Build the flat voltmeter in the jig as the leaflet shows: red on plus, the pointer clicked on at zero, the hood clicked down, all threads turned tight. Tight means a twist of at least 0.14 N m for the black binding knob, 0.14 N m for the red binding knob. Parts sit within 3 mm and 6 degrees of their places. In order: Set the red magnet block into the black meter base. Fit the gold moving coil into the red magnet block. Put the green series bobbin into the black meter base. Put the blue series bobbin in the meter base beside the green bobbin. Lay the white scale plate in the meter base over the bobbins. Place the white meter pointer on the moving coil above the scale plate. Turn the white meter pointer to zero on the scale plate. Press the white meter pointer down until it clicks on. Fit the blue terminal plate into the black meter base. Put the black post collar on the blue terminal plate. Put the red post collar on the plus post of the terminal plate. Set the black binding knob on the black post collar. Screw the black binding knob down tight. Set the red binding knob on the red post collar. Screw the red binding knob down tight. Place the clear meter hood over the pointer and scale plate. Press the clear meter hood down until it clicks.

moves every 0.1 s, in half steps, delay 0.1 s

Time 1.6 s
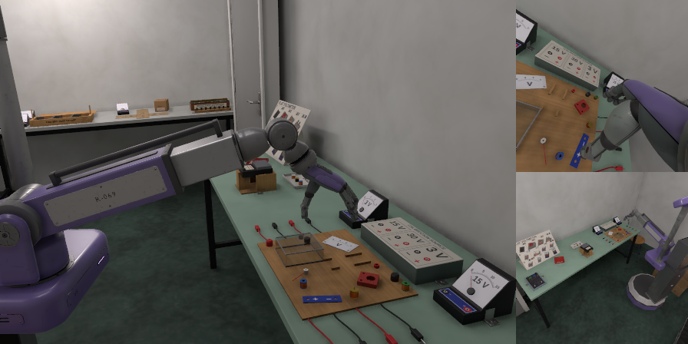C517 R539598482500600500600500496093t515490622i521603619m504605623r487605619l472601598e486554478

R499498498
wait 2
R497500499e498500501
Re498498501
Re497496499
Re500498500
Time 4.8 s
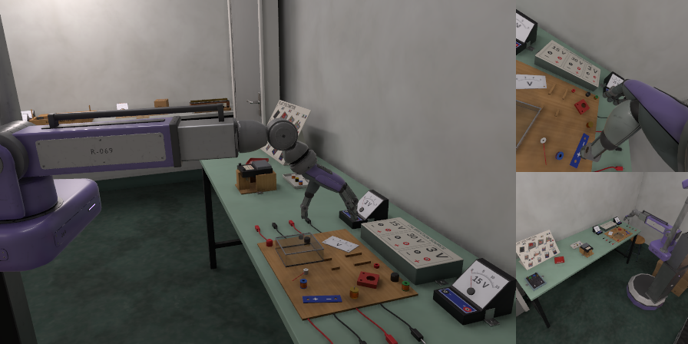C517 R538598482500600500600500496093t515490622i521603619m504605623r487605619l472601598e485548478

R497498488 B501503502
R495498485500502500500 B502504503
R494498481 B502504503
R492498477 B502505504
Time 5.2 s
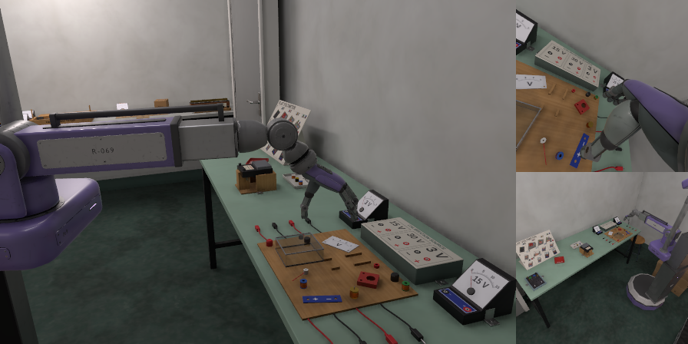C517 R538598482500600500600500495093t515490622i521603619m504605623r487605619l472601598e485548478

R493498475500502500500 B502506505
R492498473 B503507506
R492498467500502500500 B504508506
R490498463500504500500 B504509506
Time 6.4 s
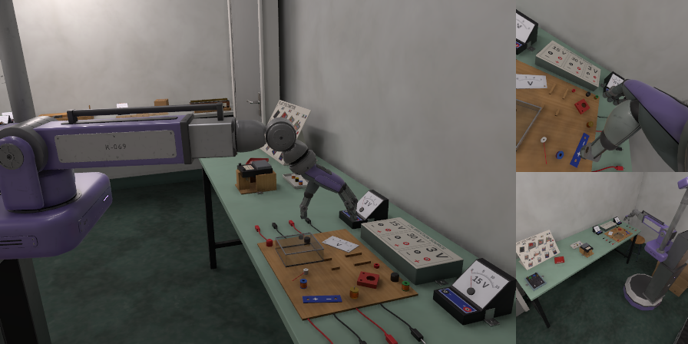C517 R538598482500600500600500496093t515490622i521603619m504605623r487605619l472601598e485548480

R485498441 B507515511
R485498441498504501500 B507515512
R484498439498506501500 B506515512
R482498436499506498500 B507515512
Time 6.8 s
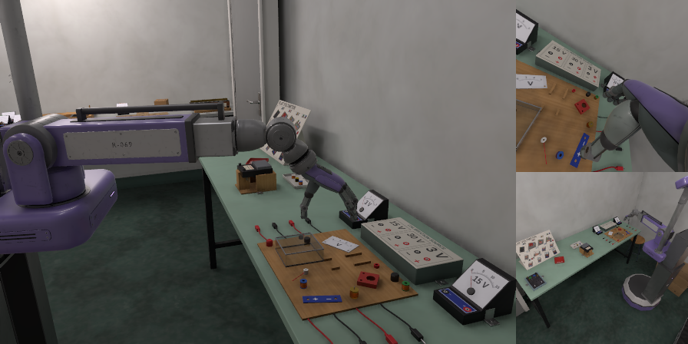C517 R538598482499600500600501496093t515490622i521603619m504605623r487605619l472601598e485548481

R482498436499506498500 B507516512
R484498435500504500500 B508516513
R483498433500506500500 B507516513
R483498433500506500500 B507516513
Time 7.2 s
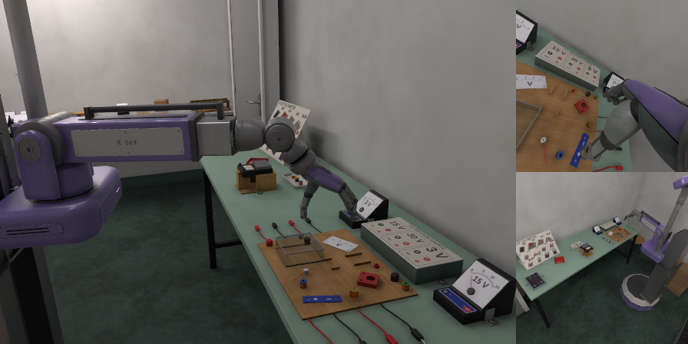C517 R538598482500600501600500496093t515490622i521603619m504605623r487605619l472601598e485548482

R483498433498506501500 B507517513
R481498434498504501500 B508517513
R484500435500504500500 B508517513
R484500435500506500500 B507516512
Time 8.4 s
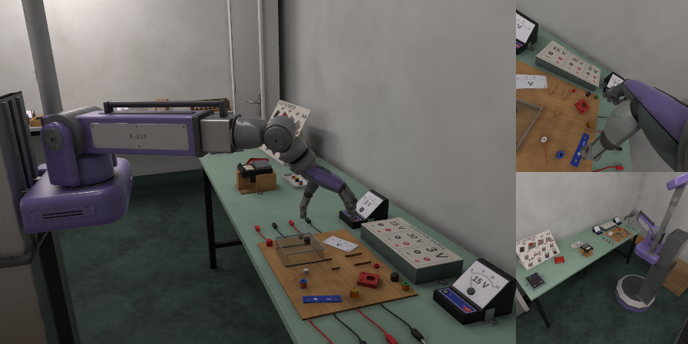C517 R538598482500600500600500496093t515490622i521603619m504605623r487605619l472601598e486548487

R485500447500504500500 B506513510
R487500451498504501500 B506513510
R488498455498504501500 B505512509
R489498457500504500500 B505511509
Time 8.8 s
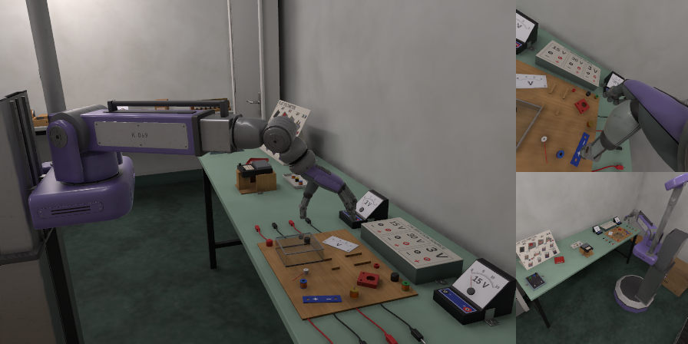C517 R538598482500600500600500496093t515490622i521603619m504605623r487605619l472601598e486548488

R489498457500504500500 B505510508
R489498461 B505509507
R491498465499502498500 B504509507
R491498469499502498500 B503508506
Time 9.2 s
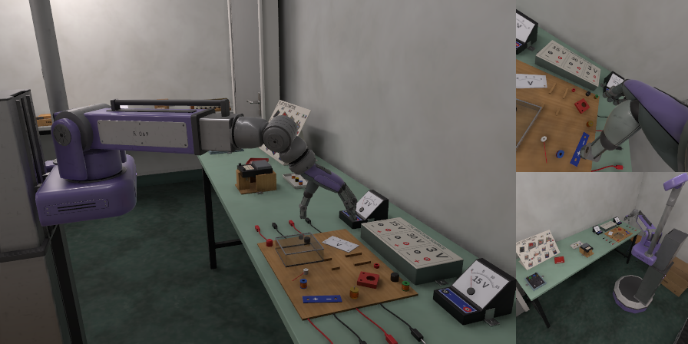C517 R538598482500600500600500496093t515490622i521603619m504605623r487605619l472601598e486548489

R492498473500504500500 B503507506
R493500475 B503506505
R495500478 B503505504
R494498483 B502504503
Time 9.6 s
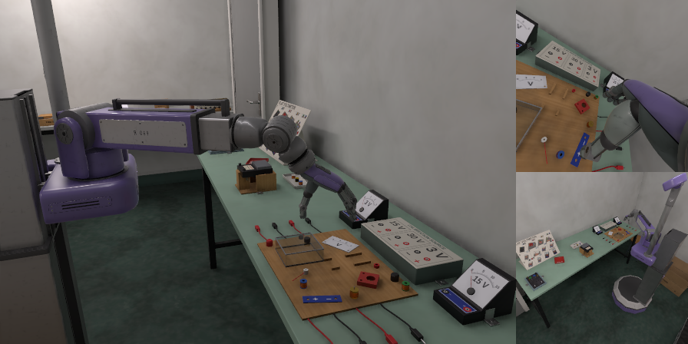C517 R538598482500600500600500496093t515490622i521603619m504605623r487605619l472601598e486548489

R496498486500502500500 B501503503
R498500490 B501503502
R498500495
R499498498
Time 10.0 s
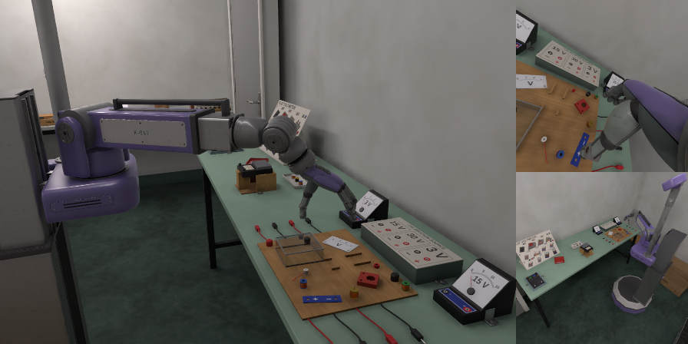C517 R538598482500600500600500495093t515490622i521603619m504605623r487605619l472601598e487548490

R501498497
R502498495 B501501501
R499500494 B501501502
R497500493 B502501502
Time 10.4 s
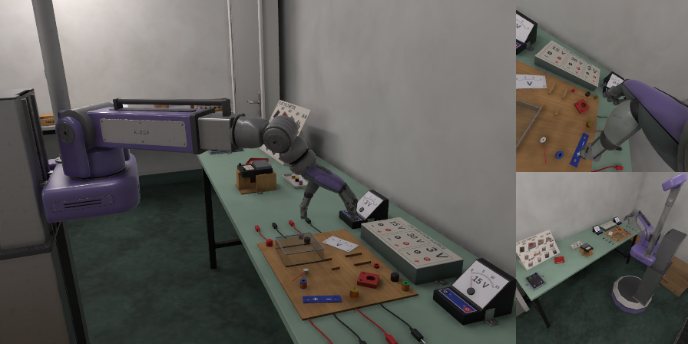C517 R538598482500600500600500496093t515490622i521603619m504605623r487605619l472601598e487548489

R493498490500502500500 B503502502
R492498488 B503502503
R492498486 B504503503
R490498483 B504503504
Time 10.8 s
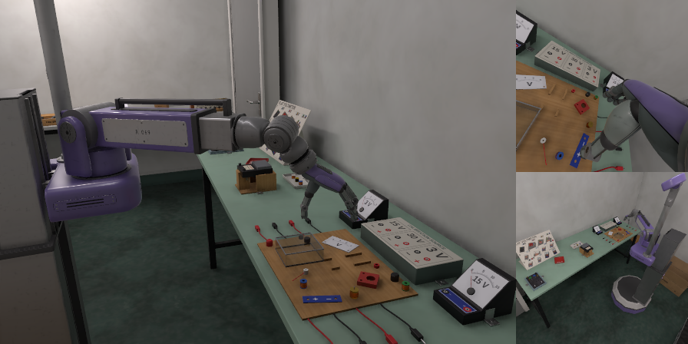C517 R538598482500600500600500496093t515490622i521603619m504605623r487605619l472601598e487548490

R489500481500502500500 B505504504
R487500480 B505504505
R485498476500502500500 B506504505
R484498474498502501500 B506504506
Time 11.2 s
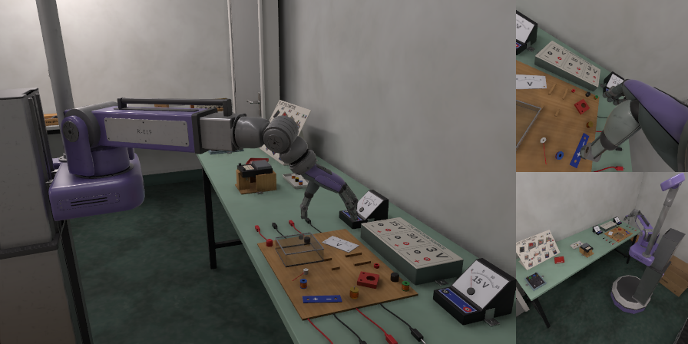C517 R538598482500600501600500496093t515490622i521603619m504605623r487605619l472601598e488548490

R485498472498504501500 B507505506
R482498471 B508505506
R482498469500504500500 B508506507
R481500467 B508506508
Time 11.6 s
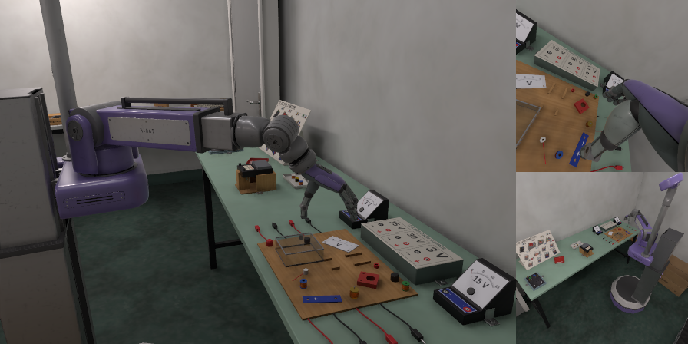C517 R538598482500600500600500495093t515490622i521603619m504605623r487605619l472601598e488548491

R480500465500502500500 B509506508
R479498463500504500500 B510507508
R478500460 B510507508
R476498460500504500500 B510507509
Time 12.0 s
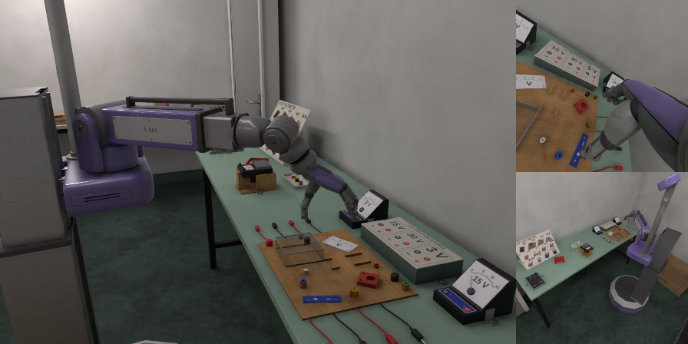C517 R538598482500600500600500495093t515490622i521603619m504605623r487605619l472601598e488548491

R474498457500504500500 B511508509
R476498456500504500500 B511508510
R474500457498504501500 B511508510
R472500453498504501500 B512509511
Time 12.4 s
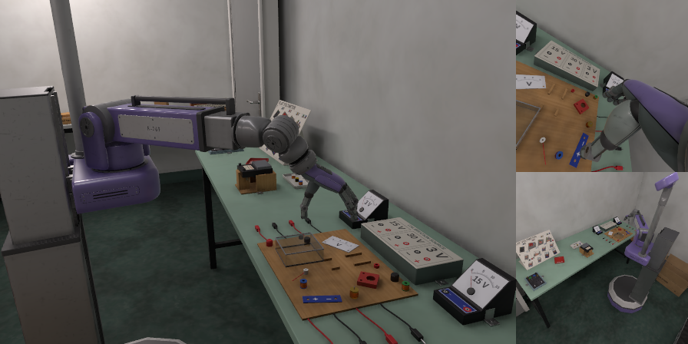C517 R538598481500600500600500496093t515490622i521603619m504605623r487605619l472601598e489548492

R471500450500504500500 B513509511
R473498451500504500500 B513509511
R473498449500506500500 B512509511
R470498448498506501500 B513510511
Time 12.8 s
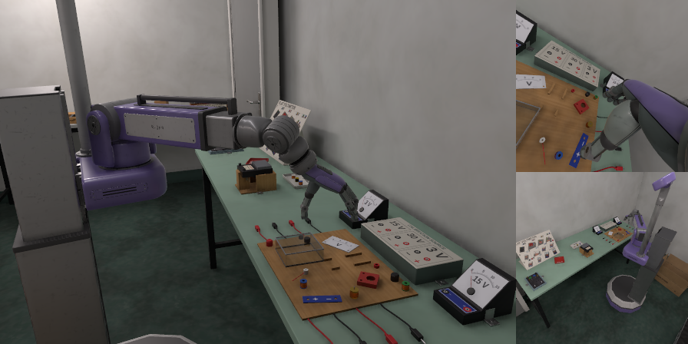C517 R538598481500600501600500495093t515490622i521603619m504605623r487605619l472601598e490548493

R468498449498504501500 B513510511
R470500448498504501500 B514510512
R469500446500506500500 B514510512
R468498444500506500500 B514510513
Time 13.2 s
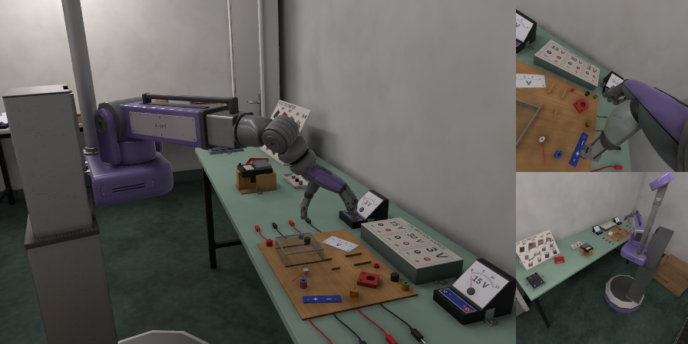C517 R538598481500600500600500495093t515490622i521603619m504605623r487605619l472601598e490548494

R468498444500504500500 B514510513
R466498445498504501500 B514510513
R466500445498506501500 B514510512
R468498444500506500500 B515510512
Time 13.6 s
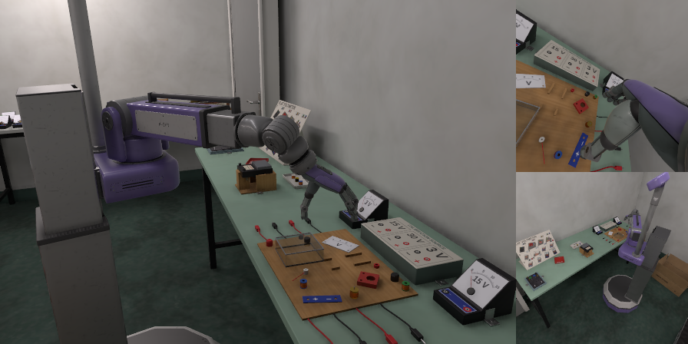C517 R538598481500600500600500495093t515490622i521603619m504605623r487605619l472601598e491548495

R467498440500506500500 B515511513
R468500442500506500500 B515511513
R465500441498506501500 B515511513
R465498441498506501500 B515511513
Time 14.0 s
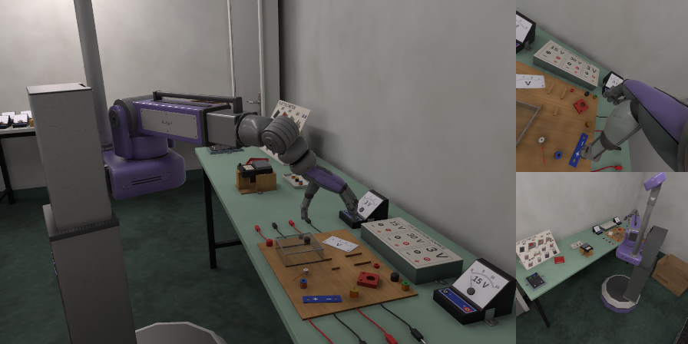C517 R538598481500600500600500495093t515490622i521603619m504605623r487605619l472601598e492548496

R468498442 B515511513
R466498443500504500500 B515511513
R468500442500506500500 B515511513
R468498442498506501500 B514510513
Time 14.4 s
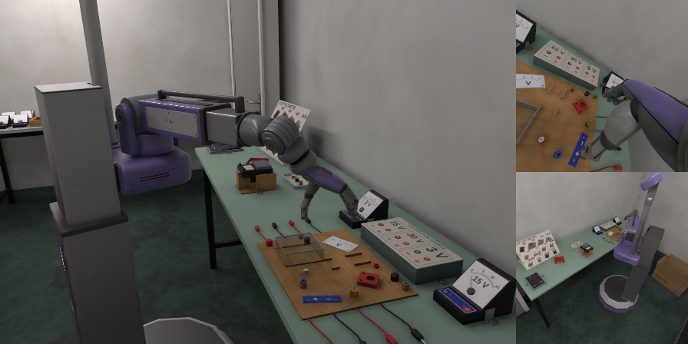C517 R538598481500600500600500495093t515490622i521603619m504605623r487605619l472601598e493548497

R467498440498506501500 B515510513
R466498443500506500500 B515511513
R466500445500506500500 B515511513
R467498447 B514511513
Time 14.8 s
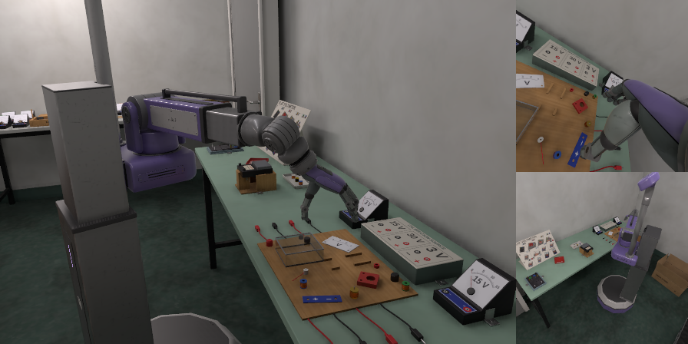C517 R538598481500600500600500495093t515490622i521603619m504605623r487605619l472601598e494548497

R469498446498504501500 B514510512
R469498446498506501500 B514510512
R469500446500506500500 B514510512
R471500450500504500500 B513509512
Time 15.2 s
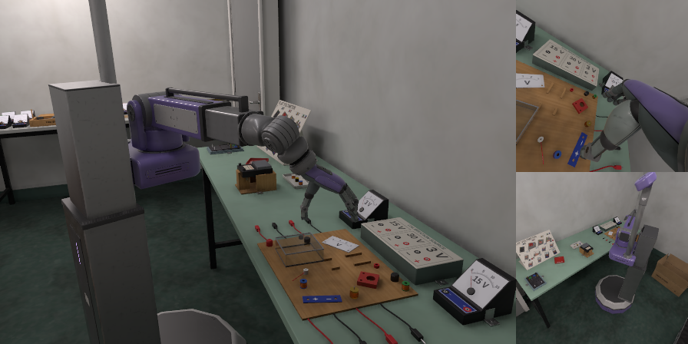C517 R538598481500600500600500495093t515490622i521603619m504605623r487605619l472601598e495548498

R470498448500504500500 B513509512
R471498450498506501500 B513509511
R472498453 B513510511
R473498455500504500500 B512509511
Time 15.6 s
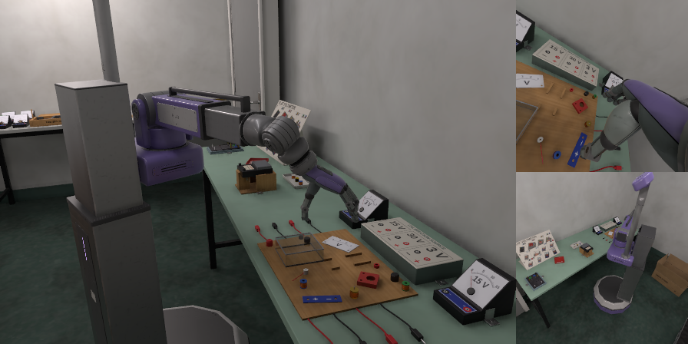C517 R538598480500600500600500495093t515490622i521603619m504605623r487605619l472601598e496548499

R473498455500504500500 B512509511
R473498455500504500500 B511508510
R475498459498504501500 B511508509
R475498459498504501500 B511508509
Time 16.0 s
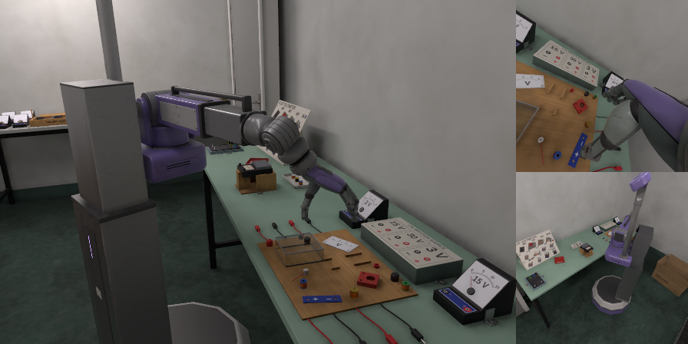C517 R538598480500600500600500495093t515490622i521603619m504605623r487605619l472601598e496548499

R478498460500504500500 B511508509
R478498461500504500500 B510507509
R477500464500504500500 B510507509
R478500466498504501500 B509506508
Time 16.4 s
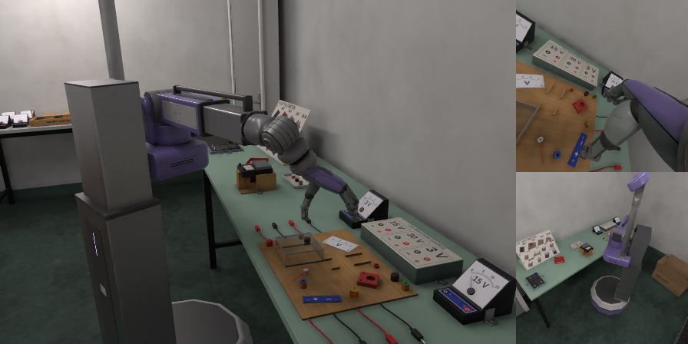C517 R538598480500600500600500495093t515490622i521603619m504605623r487605619l472601598e497548499

R481498467 B509506508
R484498470500502500500 B508506507
R483498472500502500500 B508506507
R482498475500504500500 B507505506
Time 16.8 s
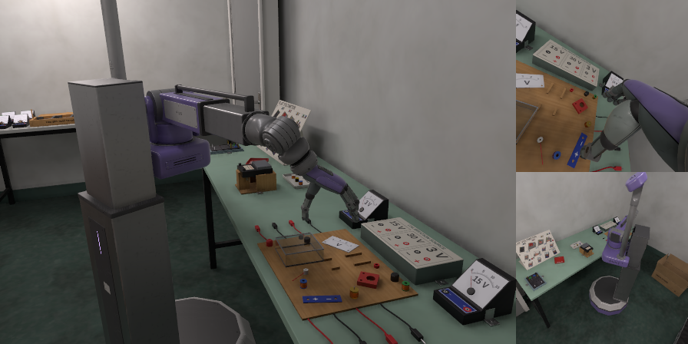C517 R538598480500600500600500496093t515490622i521603619m504605623r487605619l472601598e497548499

R485498476 B507504506
R488498477 B506504505
R488498479498502501500 B505504505
R488498483 B505504504
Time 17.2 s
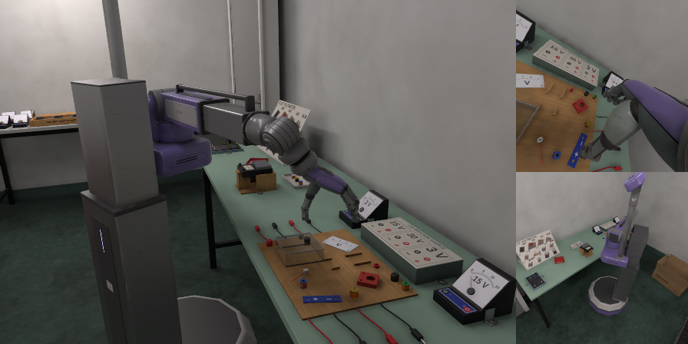C517 R538598480500600500600500496093t515490622i521603619m504605623r487605619l472601598e497548499

R489498485500502500500 B505504504
R492498488500502500500 B504503504
R493498490 B503502503
R493498490 B503502502
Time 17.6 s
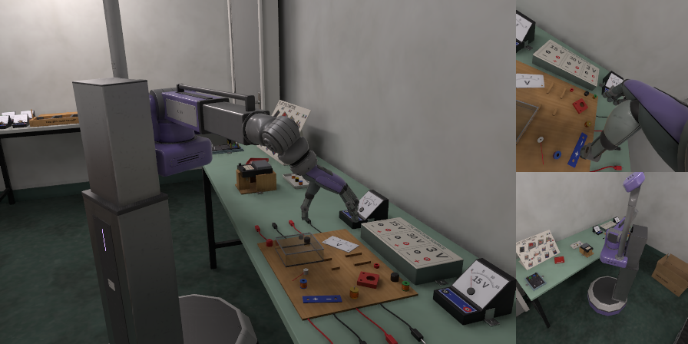C517 R538598480500600500600500495093t515490622i521603619m504605623r487605619l472601598e498548500

R495498494 B502502502
R497496497 B502501502
hold
R499498498
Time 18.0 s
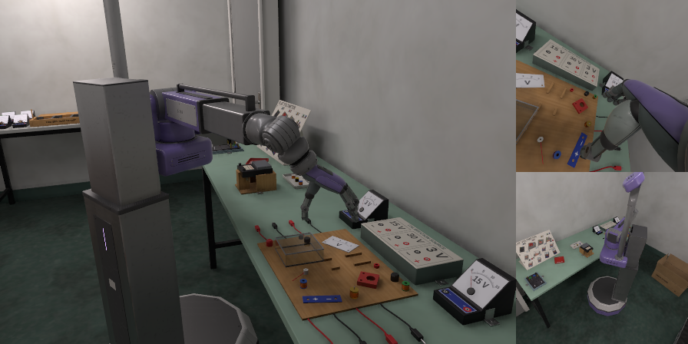C517 R539598480500600500600500496093t515490622i521603619m504605623r487605619l472601598e498548500

hold
R499498503500502500500
hold
hold
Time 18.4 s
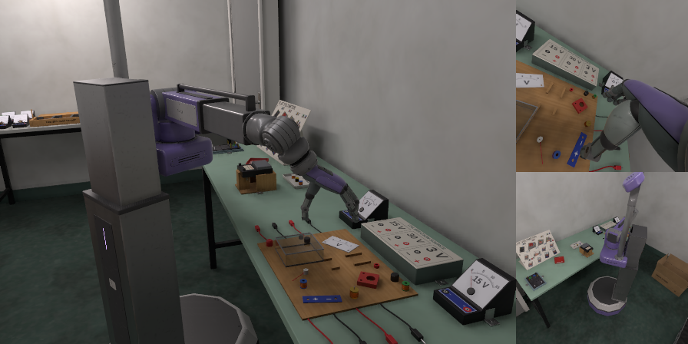C517 R538598480500600500600500495093t515490622i521603619m504605623r487605619l472601598e498548500

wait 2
Ri501500500r500496501
Rm501500500r500473503l501488505
Ri502500500m502500500r501446490l504462505
Rr503438468l508441489
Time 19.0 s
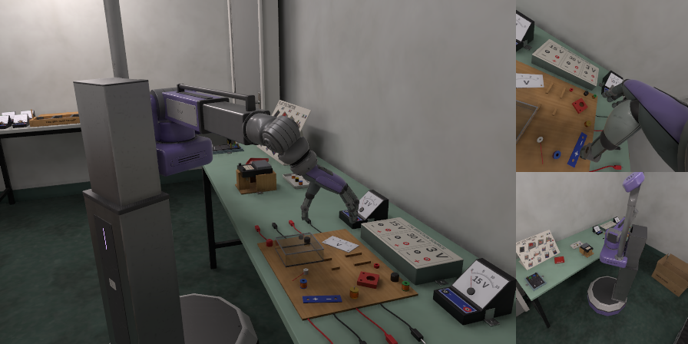C517 R538598480500600500600500495093t515490622i522603619m505605623r487577622l473587604e498548500

Rr504455457l509447470
Rr502480472l507469469
Rr501495489l504490483
Rr500499497l502498496
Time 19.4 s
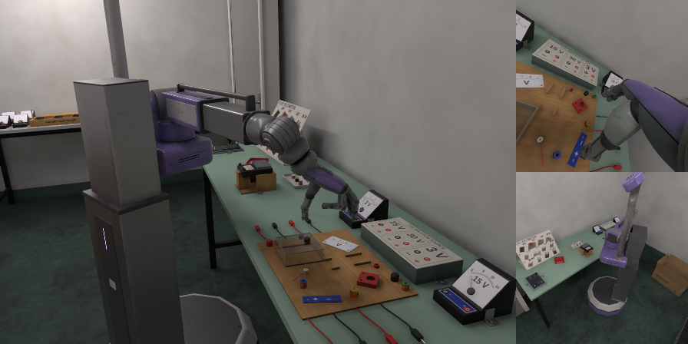C517 R538598480500600500600500495093t515490622i523603619m506605623r491533583l481533575e498548500

R502500504500504500500t500503500i500498501m500497500r501499495l501499496
R506506504500512500500t500506500i500495502m500494500
R511514504500524500500t500509500i500492502m500491500r500499496
R518524505500540500500t500510500i500490503m500490500l501500499
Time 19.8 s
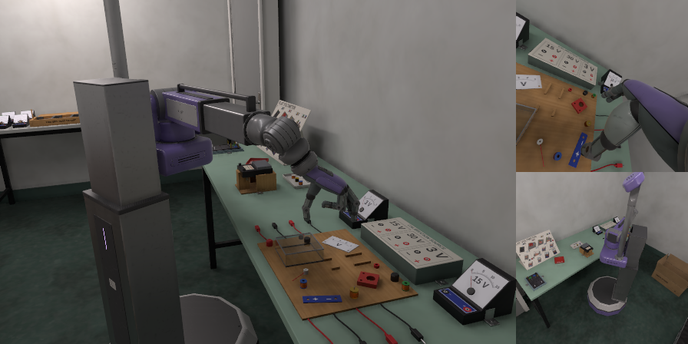C517 R539599480500600500599500486088t515496622i523599621m506599623r492532579l481532571e499549502

R527536506498558501500t500511500i500491502m500489500
R534548507498574501500t500505500i500493502m500495500
R539554509498588501500t500504500m501495500
R543560509498594501500t500502500
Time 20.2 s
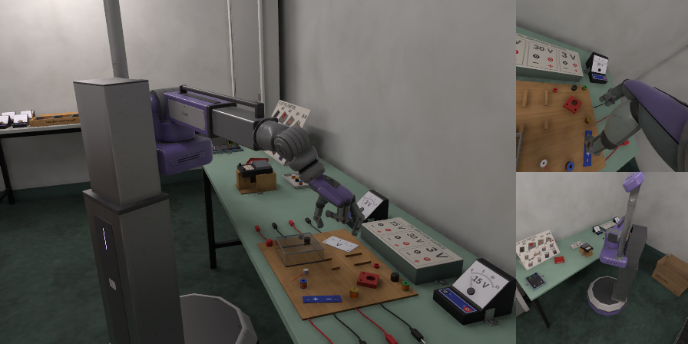C517 R546609481499600501580501440070t515505622i523589623m506590623r491532578l482532571e507557514

R545560508498596501500t500507500i500495501m500495500r500499499l501500499
R545562508497598499500t500498500i500501500m500499500l501500500
R545560508497598499500t500499500i500501500
R544560506496598502500m500502500
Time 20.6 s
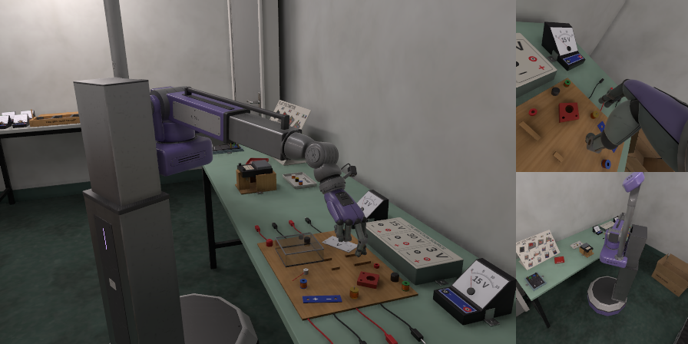C517 R555622482501600501525501403066t515506622i523588623m506587623r491531578l482532570e526568525

R542556505497590503500t500501500m500501500
R535546504498576501500
R527536506498560501500
R518522505499540503500
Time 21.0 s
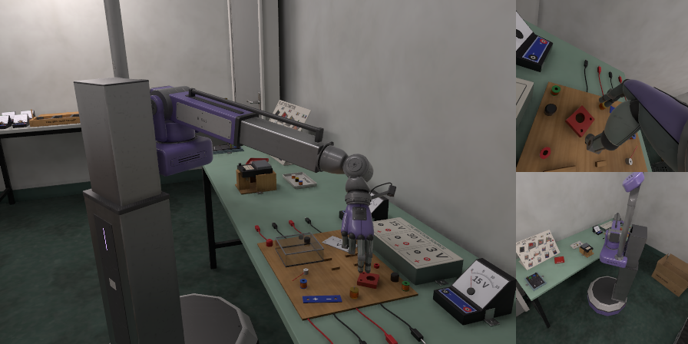C517 R562632483501600500470500405066t515507622i523588623m506588623r491531578l482532570e547577526

R511512504501524502500
R503504503500512500500
R501500502
hold
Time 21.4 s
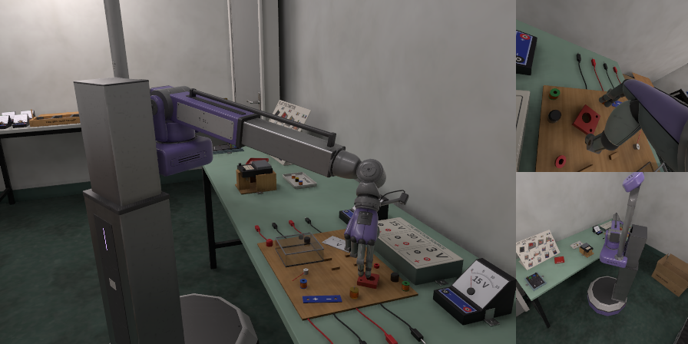C517 R564634483500600500459500409066t515507622i523588623m506588623r491531578l482532570e552579526

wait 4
R499496503
R497496503
hold
hold
hold
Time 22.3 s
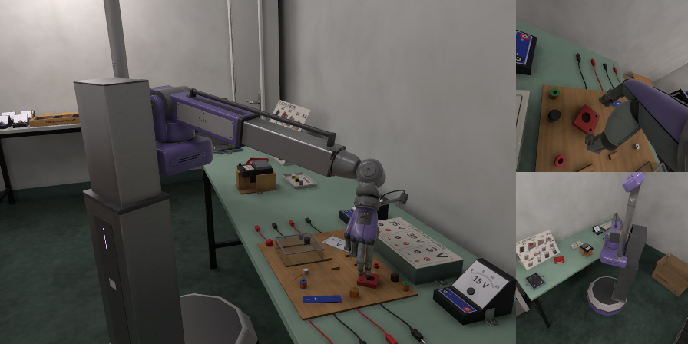C517 R563634483500600500459500409066t515507622i523588623m506588623r491531578l482532570e552579526

R503500501
R504502498
R504508498500502500500
R504514498
R504520498500502500500
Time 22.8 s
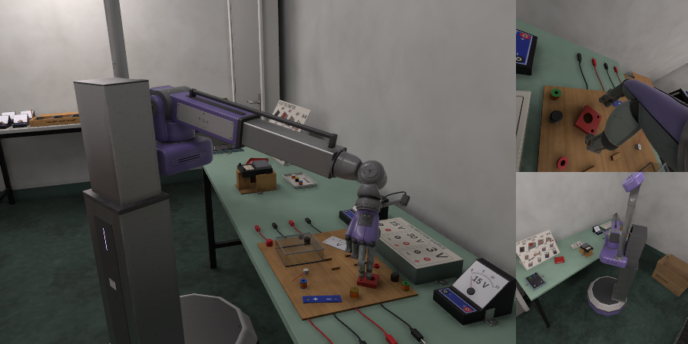C517 R564636483500600500458500409066t515507622i523588623m506588623r491531578l482532570e553581525

R502520499
R500516500
R501508502
R499502503
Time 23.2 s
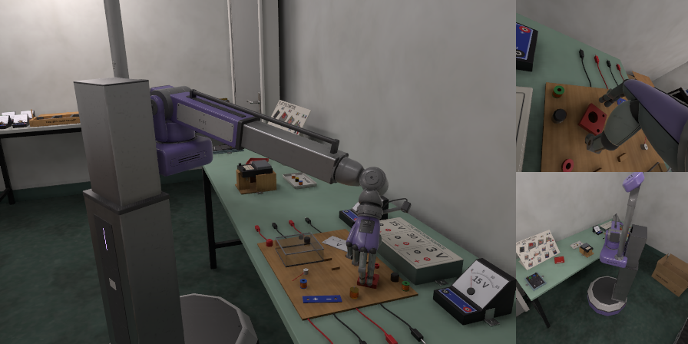C517 R565640482500600500458500409066t515507622i523588623m506588623r491531578l482532570e554584525

hold
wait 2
R500500500
R500502500
R499506503
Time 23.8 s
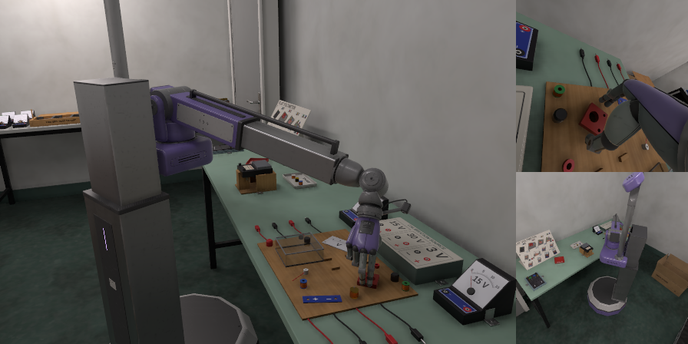C517 R565640482500600500458500409066t515507622i523588623m506588623r491531578l482532570e554585524

R499506503
R499506503
R499504503
R499504503
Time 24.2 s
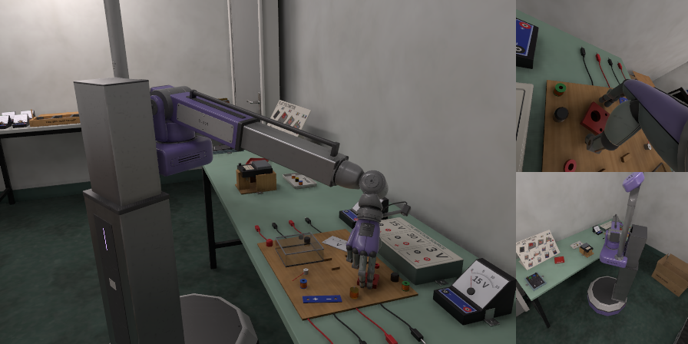C517 R565642482500600500458500409066t515507622i523588623m506588623r491531578l482532570e554586525

R499504503
R498506501
R498504501
R499504503
